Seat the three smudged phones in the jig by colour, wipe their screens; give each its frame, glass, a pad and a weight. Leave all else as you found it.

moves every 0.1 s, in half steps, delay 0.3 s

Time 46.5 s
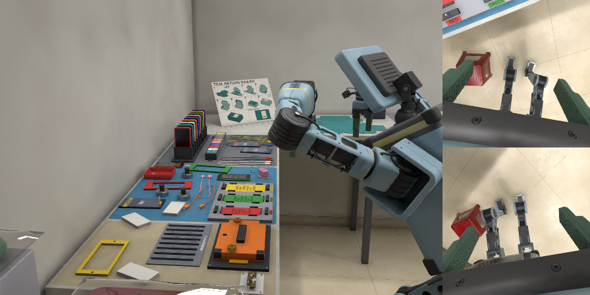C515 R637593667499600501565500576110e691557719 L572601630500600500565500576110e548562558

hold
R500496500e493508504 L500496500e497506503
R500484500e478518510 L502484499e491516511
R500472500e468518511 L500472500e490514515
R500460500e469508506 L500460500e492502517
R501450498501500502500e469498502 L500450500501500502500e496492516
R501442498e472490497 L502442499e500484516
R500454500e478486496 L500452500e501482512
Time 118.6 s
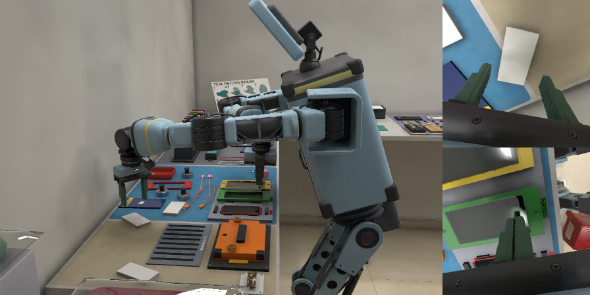C515 R534631633496599512599506485001e513575700 L429630598501600501423501436066e492562554

hold
R498508501 L500528500498498501500
R498516501 L500556500
R501514496 L500564500
R504506493498500501500 L497550497
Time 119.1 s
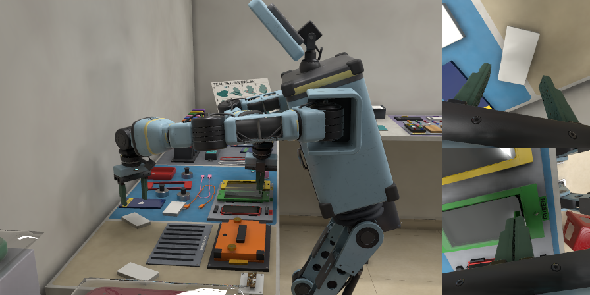C515 R534634633496599512599506485001e513577699 L429630598500600501423501436066e492562554

R505506495494500500500 L499540498
R504508499491498496500 L502534499
R501508502486498495500 L500518500
R497506503484500496500 L500506500
R499504502
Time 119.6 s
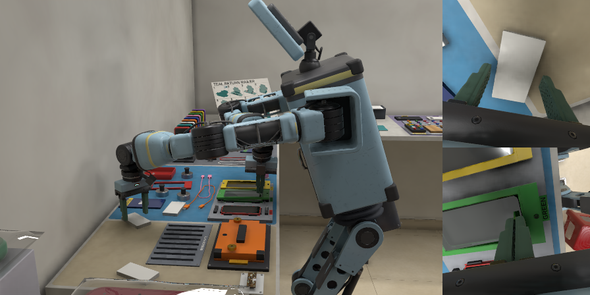C515 R534637632496599510599506485001e514579699 L429644598500600500423501436066e492569557

R501502502498500499500 L500500500
hold
L500500500500500500480
hold
hold
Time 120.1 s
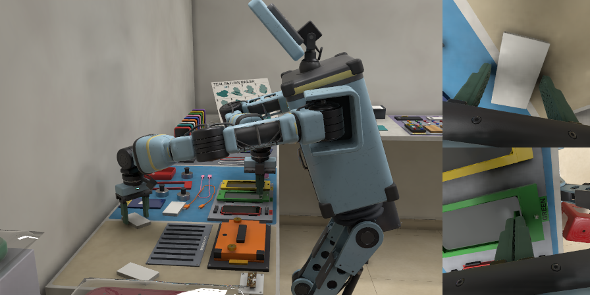C515 R534638632498600501599502485001e515581706 L429646598500600500423500436066e492571558

hold
hold
L500500500500500500491
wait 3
R498502501
hold
R498504501
hold
hold
R498504501500500500514
hold
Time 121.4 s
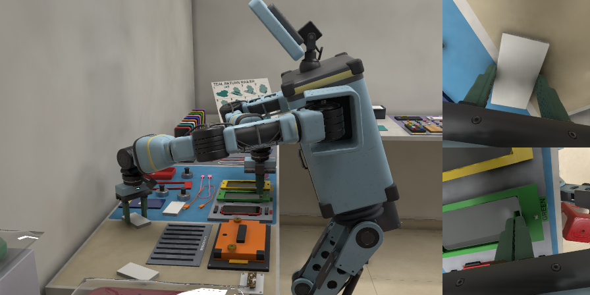C515 R534638632499600501599501485001e516581706 L430646598500600500423500436053e492571558

hold
hold
R495482503502496499500
R482452511500488500500
R453444527500472500540 L500480500
R422466548500452500540 L500444500
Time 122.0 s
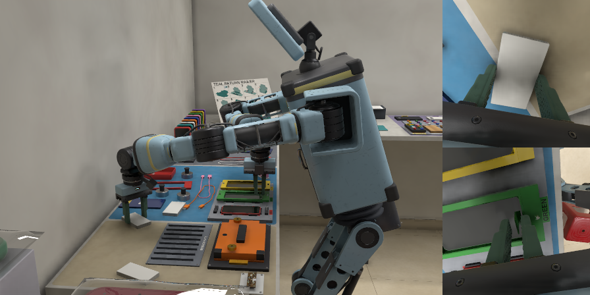C515 R534639632499600500599501485015e516581706 L429646598500600500423500436053e492571558

R400486560500440500540 L517418508500512500500
R391496565500434500540 L547414520499534498500
R391500565498432501540 L577436531499556498500
R391500565498432501532e518474545 L595468538500572500500
R391500565500432500500 L607494544499580498500
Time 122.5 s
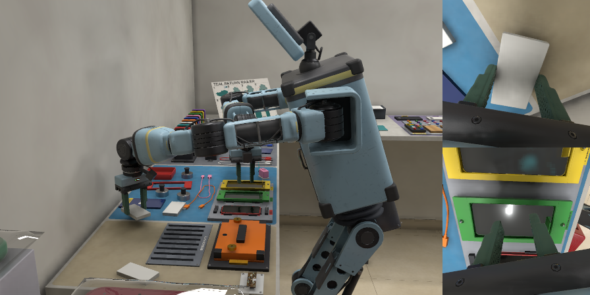C515 R519629642499600501598501517043e517571718 L431636599500600500421500438053e492565554

R389498565501432502500 L607502544499582498500
R391500565501432502500 L607502544499582498500
R391498565501432502500 L610502545499582498500e501492496
R391498565500432500500 L610502545499584498500e499490504
R391500565501432502500 L608502546500582500500
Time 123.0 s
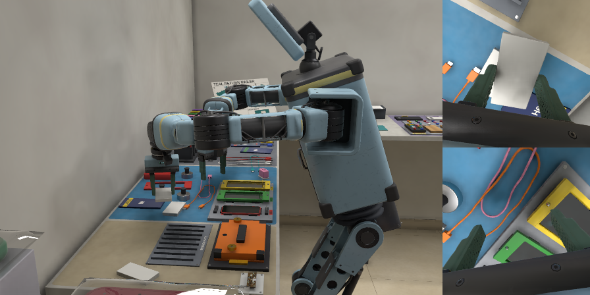C515 R490629659500600500570500571090e521565729 L455627608500600500400500497053e494558543

R402500558501438502500 L608502546500582500500
R421502546502450501500 L608502546499582498500
R450500528502468501500 L607500544499580498500
R478500510501484502500 L607500544499580498500
L607500544499580498500e492496556
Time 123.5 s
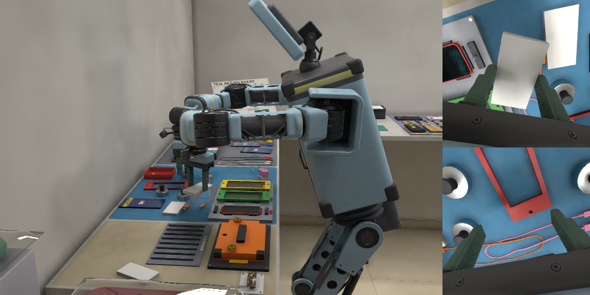C515 R461628677500600500517500599090e520564726 L484628620499600500426499568053e494557544

L605500544499580498500e493496566
L589512538500566500500e496504563
L560534523502544499500e500520546
L530534513501524498500
L511518503
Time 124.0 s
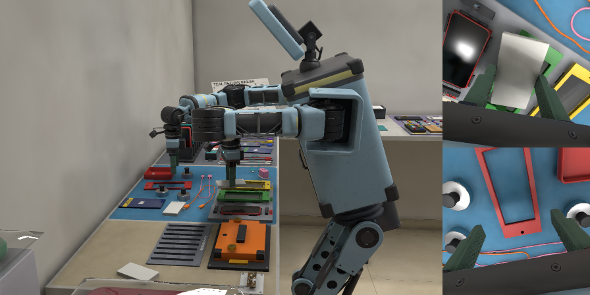C515 R455628681499600500502500600090e518565723 L513627631500600500493500600053e492556558

hold
L500500500
hold
hold
R500530500 L499512498
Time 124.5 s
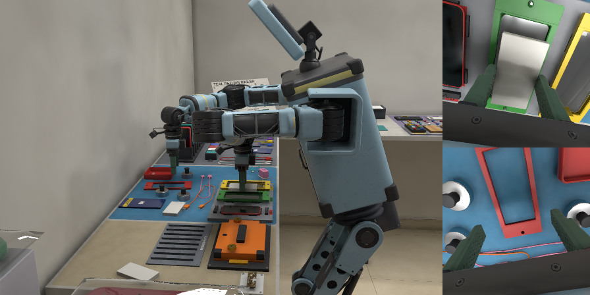C515 R455628681499600500502500600090e518565723 L522633635501600501515499599053e491560565

R500558500 L499524498
R500568500 L499528498
R498556501 L498526501501500502500
R501548502 L500522500
R501536502 L500514500
R500520500 L500506500
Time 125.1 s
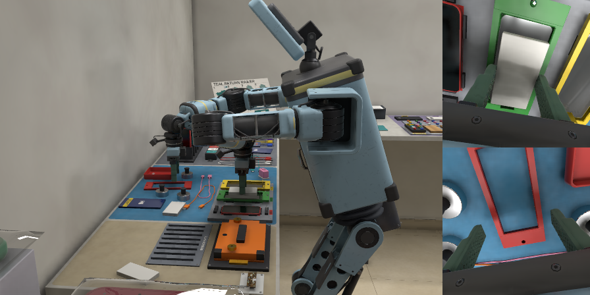C515 R455638681500600500502500600090e518569722 L521637634501600501515499599053e492562565

hold
hold
R500500500502500499481
hold
R500498500500500500500 L500502500500500500500
